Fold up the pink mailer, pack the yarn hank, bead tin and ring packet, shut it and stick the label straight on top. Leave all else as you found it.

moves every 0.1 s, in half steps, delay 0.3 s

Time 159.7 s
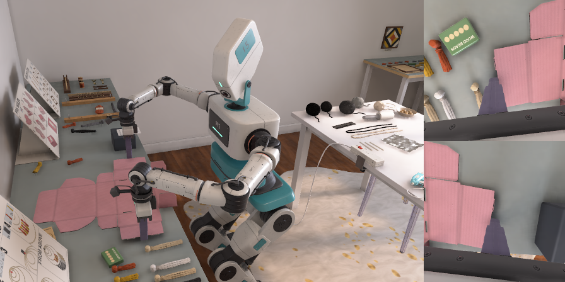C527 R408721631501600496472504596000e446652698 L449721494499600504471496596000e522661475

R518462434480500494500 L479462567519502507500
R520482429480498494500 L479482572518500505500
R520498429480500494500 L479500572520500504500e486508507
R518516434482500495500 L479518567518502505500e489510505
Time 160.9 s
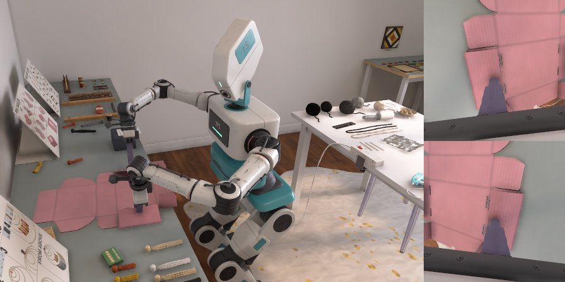C527 R418721598510593464474537589000e442656691 L439722527490593536474463589000e516668479

R499448498507500501500 L498448501492500497500
R490430493512500503500 L488430499489500496500
R477432489515500504500 L473432495487500495500
R448462484515500504500 L448462483485500496500
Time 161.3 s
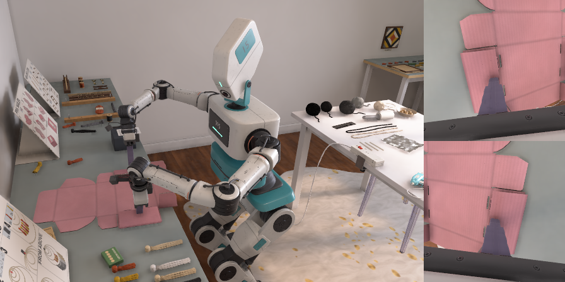C527 R418716597509594468474533590000e441654689 L438716528491594532474467591000e515666480

R421494482515500504500e481480427 L426494473485500496500
R409512481515500504500 L416510467485500496500
R412514486514500507500 L418514461485500496500
R426522508514500507500 L441522450483500497500
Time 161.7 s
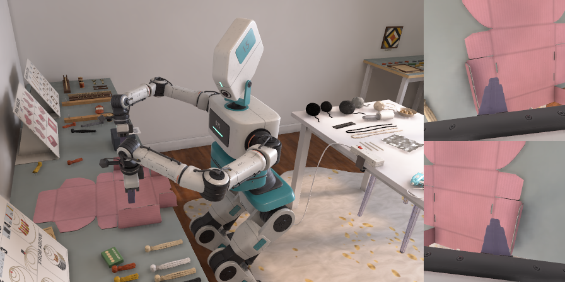C527 R407709594507597478473523593000e437648676 L428709524494597523473476593000e503658489

R441530534516500506500 L469530439481500498500
R457540560517500508500 L497538424481500498500e496502506
R471542571515500508500 L516542422483498497500e513506481
R485526549509500505500 L515526451490498498500
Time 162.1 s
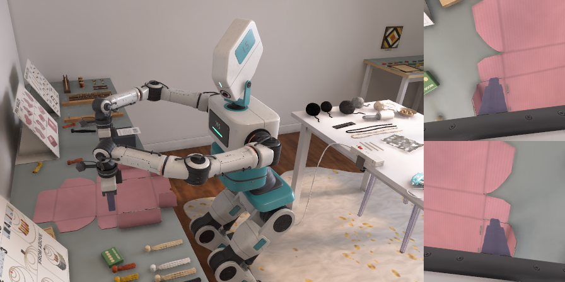C527 R389715598504600491472510596000e434649662 L415715512498599510473490596000e491656504

L504508485
R499502503
hold
R502504499 L500504500
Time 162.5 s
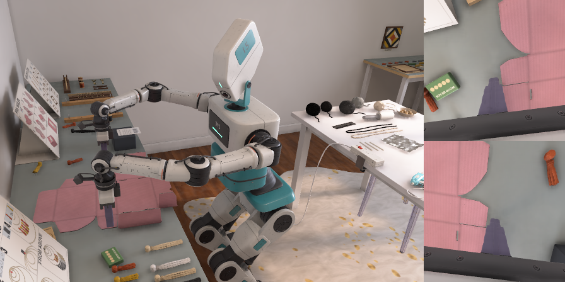C527 R387719606501600496472504596000e435651666 L417719504499600504472496596000e493657501

R503516496 L500518504
R503532496 L501532506
R504534494 L499534507
R503528492 L498528510
R503516488 L497516512
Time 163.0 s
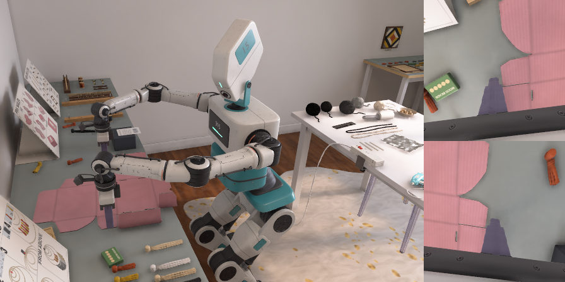C527 R387722606501600497472504596000e434652666 L417722504499600504472496596000e493659501

R503504488 L495504513
R502502490 L496502511
R500500496 L498500505
R500494496 L498494505
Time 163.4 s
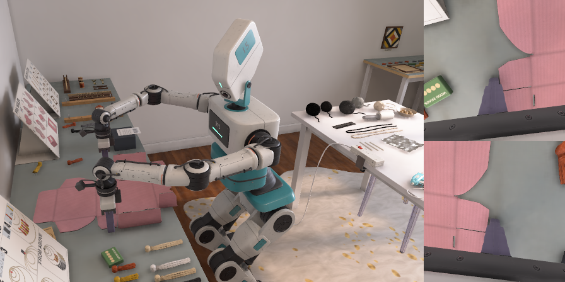C527 R388727604501600497472503596000e434654664 L417727506499600504472496596000e493661502

R502486495 L498486505
R503474492497500499500 L497474508503500501500
R503466488495500498500 L497466512505500502500
R506458480492498497500 L494458520508502503500
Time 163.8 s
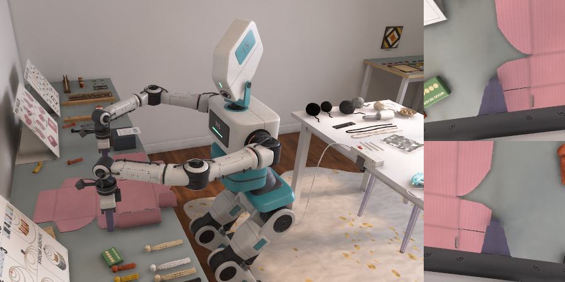C527 R388726604501600497472503596000e434653664 L417726507499600503472497596000e492661502

R511452471489498496500 L491454528511502504500
R514452458485500496500 L486452542513502505500
R517458448482500495500e501484493 L483458554518500505500
R519474436481500493500 L480474565520500506500
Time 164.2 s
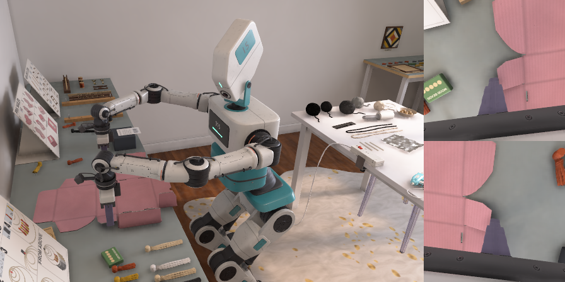C527 R388718602502600494472506596000e434650664 L416718509498600506472493596000e492657503

R522492430481498493500 L478492570520502506500
R522512430481498493500 L478512570518502505500
R520532435482500495500 L480532565517500503500
R517538441482500495500 L481538558518500505500
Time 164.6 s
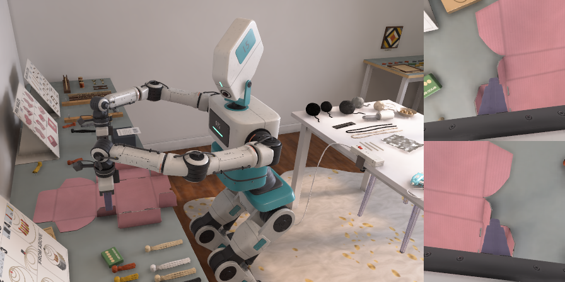C527 R392709588506598479472521594000e434648661 L412709522493598521472478594000e490655506

R516536448482500495500 L486536551519500507500e499528498
R514548458487500495500 L486548542513500505500e501530502
R510554469 L490554531505500502500e497528508
R505540482497500499500 L495540518503500501500
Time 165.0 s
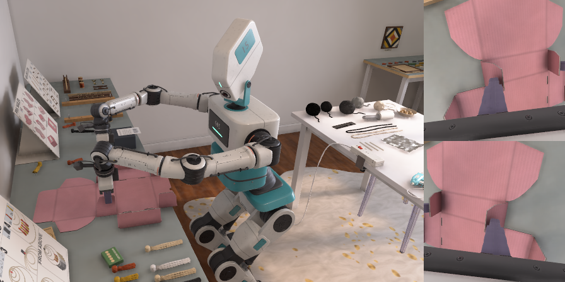C527 R396716575510594467474534590000e434655658 L408716535490594533474465590000e489661507

R501512493 L499512507
R501480497503500501500 L499482503497500499500
R501452497507502501510 L502452504492504497500
R500428496513516499507 L516428510486516502500
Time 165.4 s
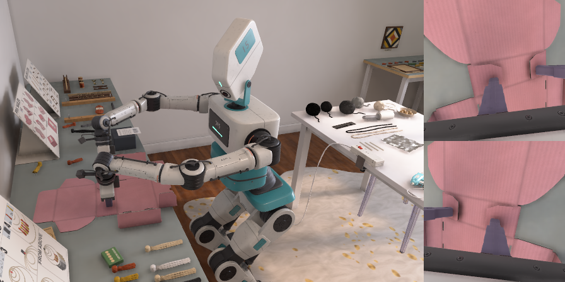C527 R398724571511593464474537589000e433659657 L407724539489593536474462589000e489665508

R499424494515532495516 L535426523483532506500
R502450490515544491500 L563454535481546507500
R500478491511554486534 L584484547482554508500e531488452
R498496492508558485500 L592502554485558509500
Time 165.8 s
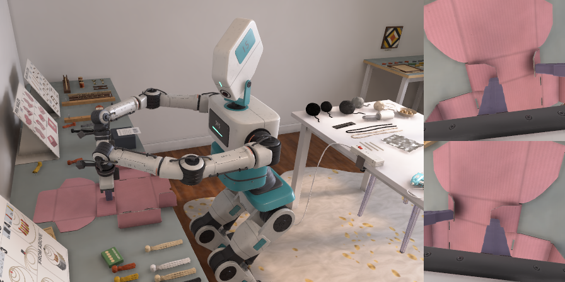C527 R398712570509595470482531593000e434651652 L410712542491595529482469594000e489658508

R499504494509560487525 L590506559486562507500
R499512494509562487500 L586512561485564505500
R498518496507562486524 L583516563486562507500
R498520496507562486500e502496490 L581516564487562506500e496498506
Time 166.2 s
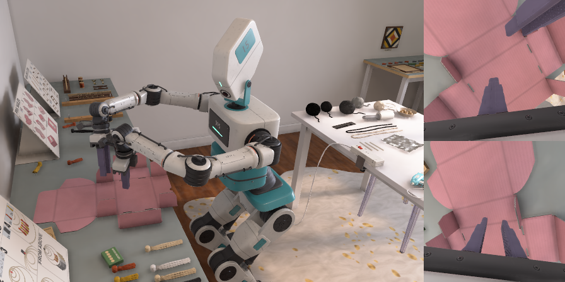C527 R398708568507597476531521593055e435648647 L430709554494598518531485594000e495657499

R500520496507560488518 L579516565486564504500e491494513
R497522495508560489500 L579520565486562504500e484494523
R497528495510560489500 L581526564486560502500e478504533
R499538494512556492500 L582538561486556498500e473512541
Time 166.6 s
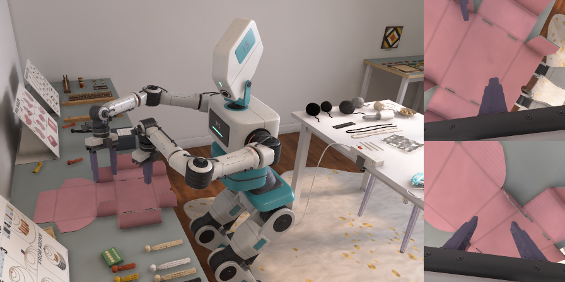C527 R397712567506597478568512573089e435647644 L446712566494599510567496574000e494657500

R500548491514550496500 L579548556489550494500e474516543
R499536494510530498500 L550534536494532496500e483512530
R499510498504510498500 L517510512e496502511
hold
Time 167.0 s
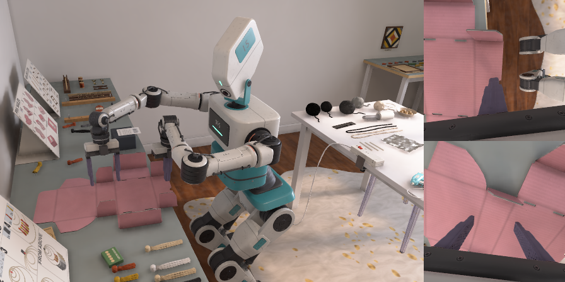C527 R397719566504599484593502537095e436649638 L465719579496600500593504537000e489658509

hold
L498500501
hold
R500510500 L500508500
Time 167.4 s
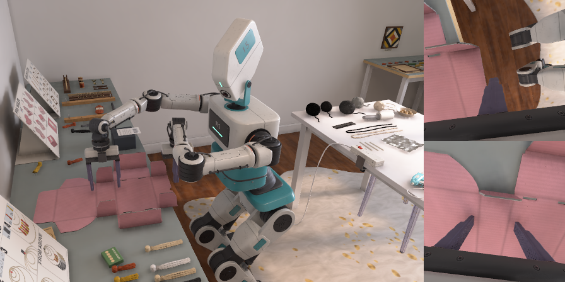C527 R397722565504599487596500528095e436650636 L469722582496600499596504528000e488658510

R501526497 L498522496
R501532497 L496528495
R502526499 L494520496
R500518500 L489508496
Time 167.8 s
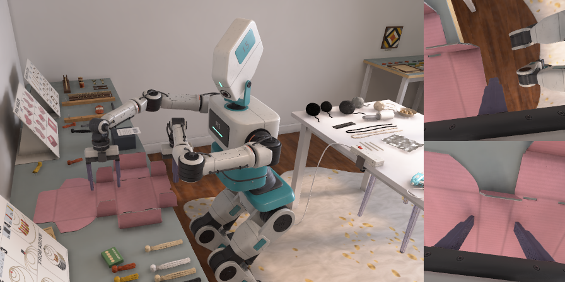C527 R397723565504599486596500528095e436651636 L469723582497600499596503528000e488660510

R500520500 L484504494
L484502494
L488500497
L493498499
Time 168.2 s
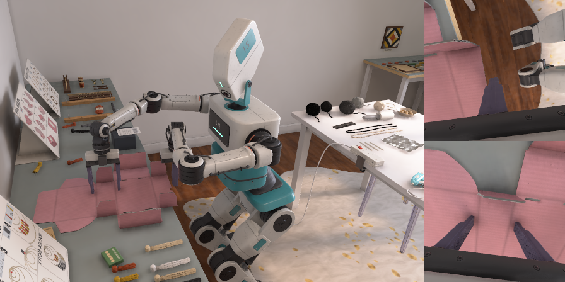C527 R397726565504599486596500528095e436652636 L467727581497600499596503528000e488661509

L493490499
L493480499
L490472498497500504500
L485464496497500508500
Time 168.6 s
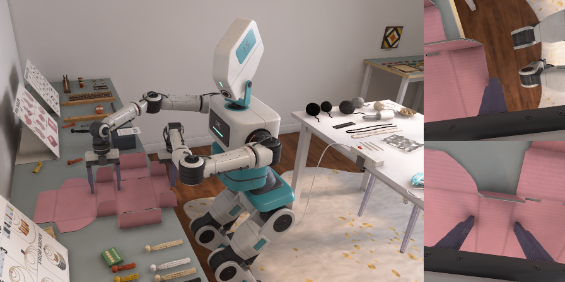C527 R397726565504599486596500528095e436652636 L466727581497600499596503528000e488661509

L475456494498500510500
L464454490497500512500
L451456485495500518500
L441462483496498520500
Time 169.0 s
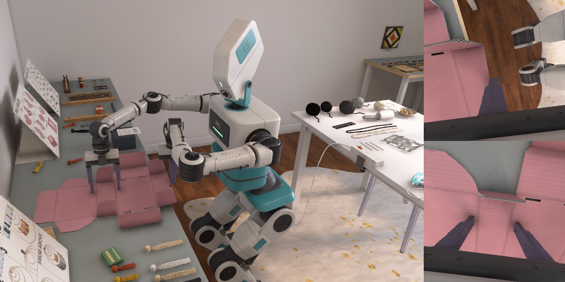C527 R397726565504599486596500528095e436652635 L465720581495600498596505528000e488657510

L441474482496498515500
L464488490
L508504503500500500500
L540512514503500492500
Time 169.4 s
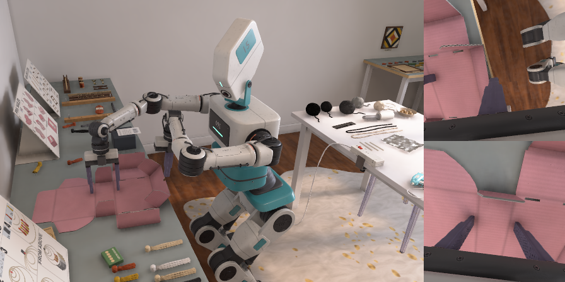C527 R396726565504599486596500528095e436652635 L457711578486599496595515528000e488652510

L552508516505500487500
L536500496506500484540
L497498457505500482540
L478502429506500484540e528508451
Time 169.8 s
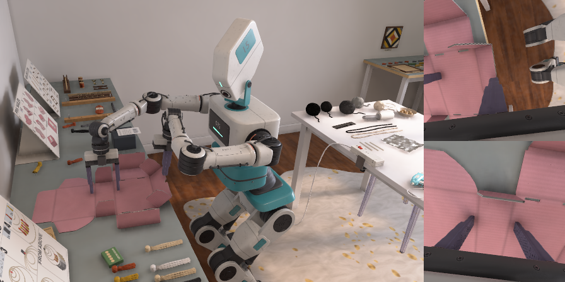C527 R396726565504599486596500528095e436652636 L460711580489599496595512528000e488653510

L488510422503500492540e534506446
L500512438499500498540
L502508471500500500540
L498502492500500500534
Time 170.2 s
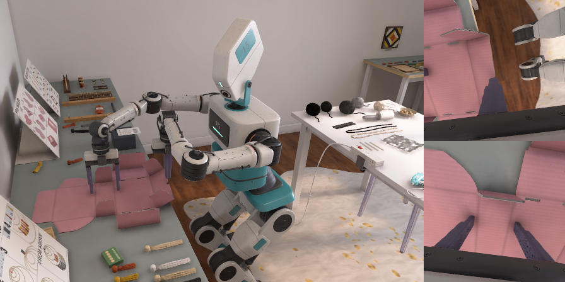C527 R396726565504599486596500528095e436652636 L460712569500600500596500528003e494655500

hold
hold
hold
hold
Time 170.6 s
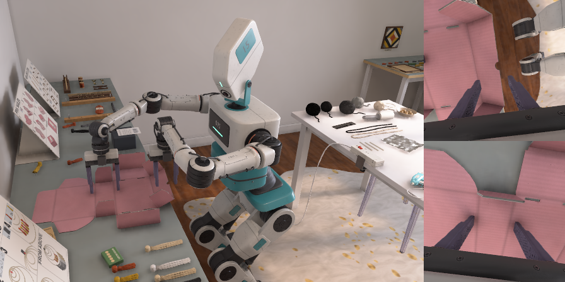C527 R396726565504599486596500528095e436652636 L461713563500600500596500528070e496656497

hold
hold
L498502501
hold
L497502499
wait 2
R504520500 L493542499
R500520500 L488576497
L482556495
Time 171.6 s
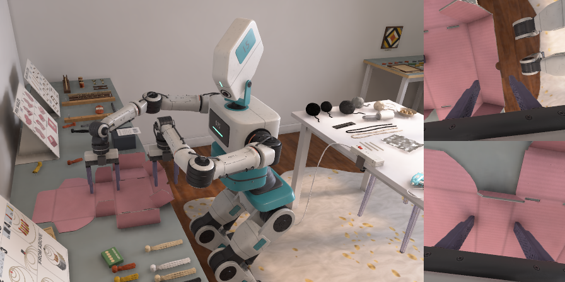C527 R396726565504599486596500528095e436652636 L460713563500600500596500528070e496656498

L477516493
L477488493
L478474495
L474472492505500502500
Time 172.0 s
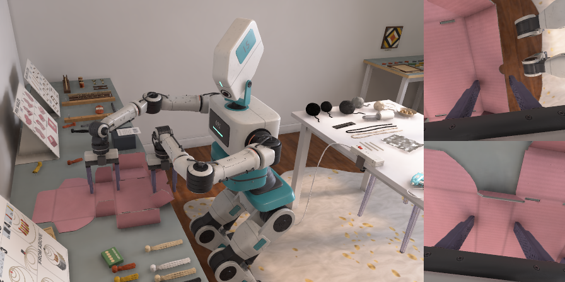C527 R396726565504599486596500528095e437652635 L457723562500600500596500528070e495661498

L472474491511500504500
L468476488
L468482488504500503470
L481490493511500504500
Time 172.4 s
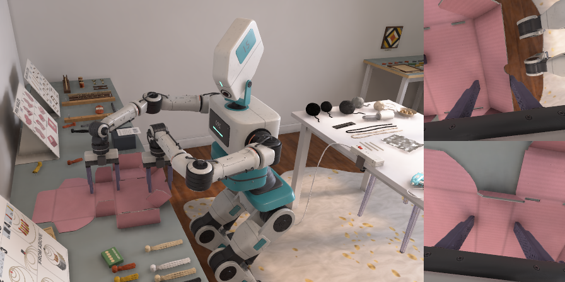C527 R396726565504599486596500528095e437652635 L452717561499600504596499528070e496659498

L496500497521500508460
R500520500 L501518497524500509460
L496532495520498506460
L495528498513500505480
